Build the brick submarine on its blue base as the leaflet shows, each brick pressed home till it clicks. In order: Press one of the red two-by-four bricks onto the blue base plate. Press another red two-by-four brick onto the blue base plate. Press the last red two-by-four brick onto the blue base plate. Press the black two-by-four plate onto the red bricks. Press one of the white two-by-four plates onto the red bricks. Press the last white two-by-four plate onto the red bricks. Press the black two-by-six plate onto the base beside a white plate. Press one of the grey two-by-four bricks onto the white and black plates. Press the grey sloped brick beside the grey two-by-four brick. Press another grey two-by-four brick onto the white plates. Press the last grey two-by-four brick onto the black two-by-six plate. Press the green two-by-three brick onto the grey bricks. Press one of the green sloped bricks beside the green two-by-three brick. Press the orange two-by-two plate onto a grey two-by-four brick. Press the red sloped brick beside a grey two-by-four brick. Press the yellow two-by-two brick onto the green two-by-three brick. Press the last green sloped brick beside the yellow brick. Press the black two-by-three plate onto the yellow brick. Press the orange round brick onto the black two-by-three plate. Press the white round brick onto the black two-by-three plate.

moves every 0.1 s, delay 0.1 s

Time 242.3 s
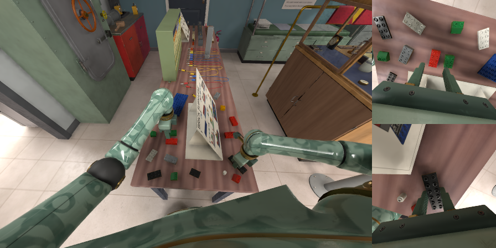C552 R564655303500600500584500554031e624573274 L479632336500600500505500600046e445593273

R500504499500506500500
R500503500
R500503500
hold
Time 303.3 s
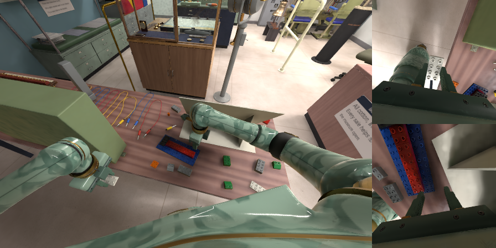C552 R517643325500600500543500590049e583594296 L426631280500600500523500597031e376580228

R516507496 L499500500
R509506498
R504503499
hold
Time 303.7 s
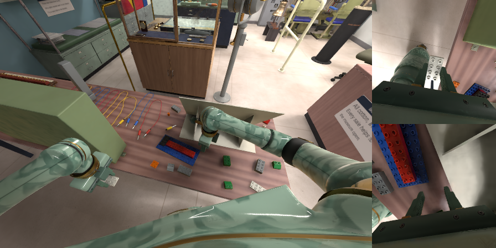C552 R525646324500600500542500591049e590594292 L427631280500600500524500597031e376580228

hold
hold
B497501492
B490503476
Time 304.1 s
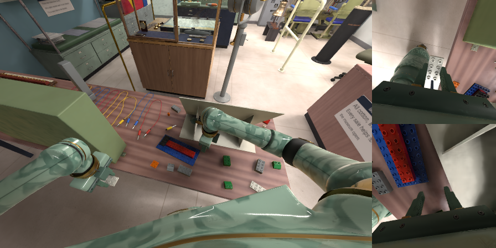C552 R525646323500600500542500591049e590594291 L427631279500600500524500597031e376580227

R501499499 B483505459
B478507447
B476508442
B478507446
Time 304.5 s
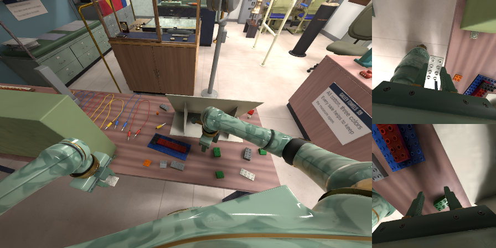C552 R525646324500600500542500591049e590594292 L426631280500600500524500597031e376580228

B483505458
B490503475
hold
hold
